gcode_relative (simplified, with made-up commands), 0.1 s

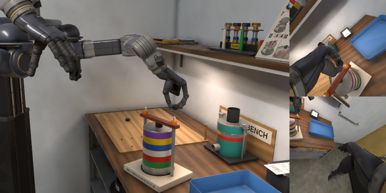R 340 -431 474, 0 0 -100, 100 0 0, 96, tips 15 -12 123, 21 106 124, 4 106 125, -13 107 122, -28 104 102. L 601 -53 313, 0 0 -100, -91 -42 0, 20, tips 15 -31 123, 24 -66 125, 6 -65 125, -10 -42 56, -22 -41 51. Base. Camera 683 -1071 589, -18 95 -24, 98 19 2

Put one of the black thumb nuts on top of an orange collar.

T2 G91 G1 X-1.8 Y-1.1 Z-5.0 A0.0 B0.0 C0.0 S4.8
